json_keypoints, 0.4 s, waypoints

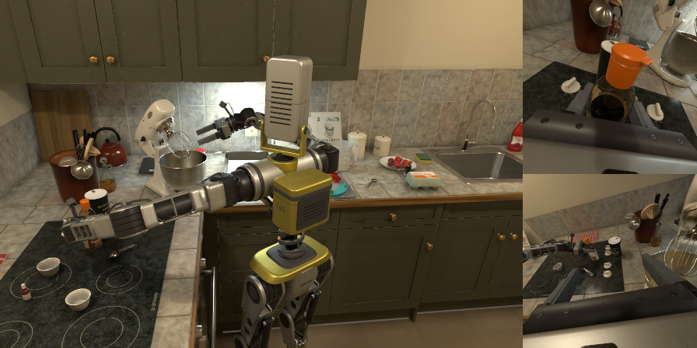R 423 110 357, 38 86 -34, 91 -41 0, 110. L 468 557 115, 87 -35 -34, -38 -93 0, 59. Base. Camera -845 733 842, 73 -53 -42, -59 -81 1
{"right": {"points": [377.2, 6.9, 397.3, 364.1, 136.5, 356.8, 482.7, 83.2, 356.4]}, "left": {"points": [362.8, 599.4, 155.5, 452.6, 520.1, 115.2, 482.4, 593.5, 115.0]}, "base": [0.0, 0.0, 0.000]}

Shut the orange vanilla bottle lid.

{"right": {"points": [376.0, 7.2, 397.1, 364.3, 136.9, 356.4, 482.3, 82.4, 356.2]}, "left": {"points": [363.3, 599.7, 154.7, 443.5, 496.7, 114.9, 492.5, 617.1, 114.3]}}
